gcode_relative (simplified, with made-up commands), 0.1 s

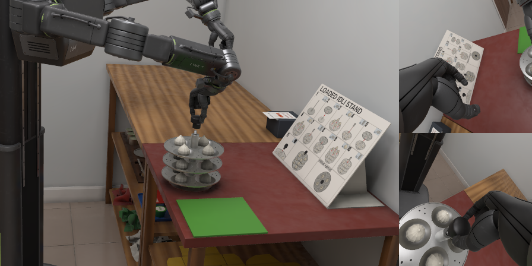R 512 -32 212, 0 0 -100, -74 67 0, 19, tips 12 17 104, 12 60 105, 5 38 53, -8 36 47, -18 35 43. L 513 191 349, 0 0 -100, -97 26 0, 25, tips 12 -13 104, 13 -65 105, 5 -37 62, -8 -34 56, -18 -33 50. Base. Camera 869 -1511 703, -21 92 -33, 96 26 9

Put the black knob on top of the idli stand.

T1 G91 G1 X-1.2 Y0.2 Z0.2 A0.0 B0.0 C0.0 S4.1
T2 G91 G1 X0.0 Y0.0 Z0.0 A0.0 B0.0 C0.0 S25.4
